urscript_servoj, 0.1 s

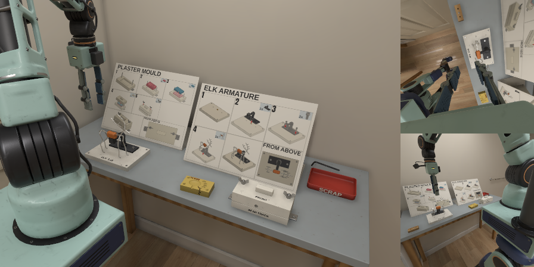R joints -63 28 -32 96 16 61 113, 417 316 254, 0 0 -100, 100 6 0, 46. Torso joints 417. Camera -206 -438 636, 77 43 -48, 50 -87 2
servoj([-1.1023, 0.4823, -0.5506, 1.6809, 0.2798, 1.0568, 1.9705])
rq_move(170)
set_torso([0.417])

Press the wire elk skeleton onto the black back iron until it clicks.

servoj([-1.1472, 0.4324, -0.5566, 1.7306, 0.2545, 1.0593, 2.0116])
